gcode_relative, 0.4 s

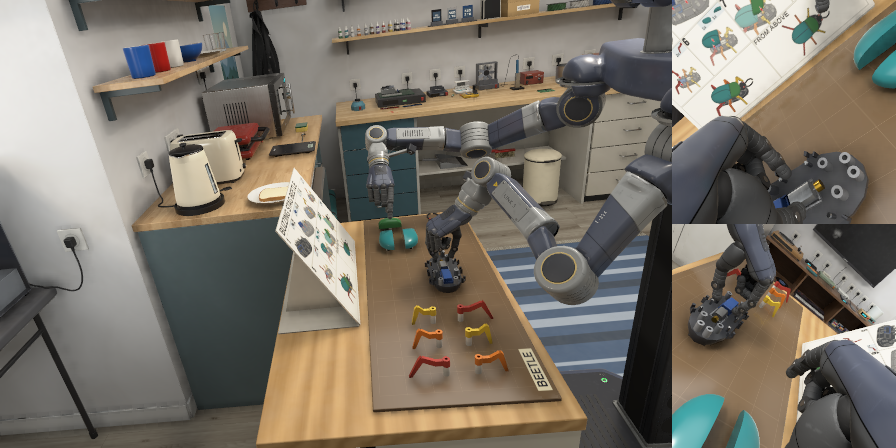R 598 -202 941, 0 25 -97, 0 97 25, 62, tips 15 -6 124, 15 99 125, 6 44 74, -10 40 66, -22 39 59. L 477 -17 892, -1 0 -100, -100 -1 1, 13, tips 15 -27 124, 15 -66 126, 6 -43 74, -10 -40 65, -21 -39 60. Base. Camera 643 1006 1480, 8 -90 -42, -99 -4 -12

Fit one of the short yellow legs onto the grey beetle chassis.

T1 G91 G1 X0.0 Y0.0 Z0.0 A0.0 B0.0 C0.0 S62.2
T2 G91 G1 X0.6 Y0.0 Z21.7 A0.0 B0.0 C0.0 S13.4
